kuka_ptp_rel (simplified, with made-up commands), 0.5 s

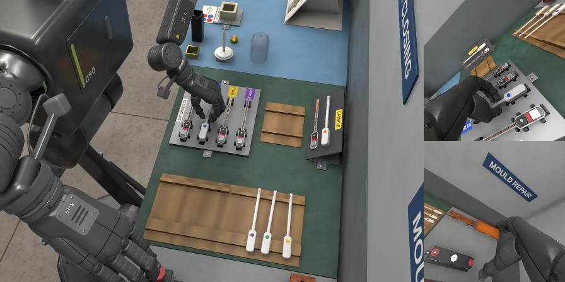R joints 40 111 -10 125 105 -73 31, 310 -383 494, 0 0 -100, 100 0 0, 96, tips 15 -12 123, 21 106 124, 4 106 125, -13 107 122, -28 104 102. L joints 20 65 -95 133 -25 -76 109, 199 244 29, 5 0 -100, -98 -17 -5, 14, tips 14 -32 125, 24 -61 126, 7 -61 125, -10 -40 60, -22 -40 54. Torso joints 380. Base. Camera 532 -590 1102, -22 56 -80, 93 36 0

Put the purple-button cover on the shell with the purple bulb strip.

L: PTP_REL {A1 1.19, A2 -0.05, A3 1.22, A4 3.44, A5 2.54, A6 -2.64, A7 -2.63}
L: GRIP(12.9)
L: SET_thumb({thumb_x 0.9, thumb_y -1.4, thumb_z -1.0})
L: SET_ring({ring_x 0.0, ring_y 0.1, ring_z 2.5})
L: SET_little({little_x -0.3, little_y 0.1, little_z 1.4})
